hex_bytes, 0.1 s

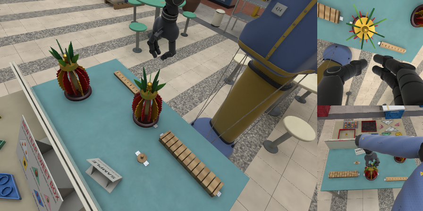R 59 395 656, -5 98 20, -83 -15 53, 12, tips 0 -18 176, 15 17 178, -15 16 178. Base. Camera 813, 10 76 65, 99 -13 0

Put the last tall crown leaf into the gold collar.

7648927D087A7D490DEAF800800800800800800800800800800800800
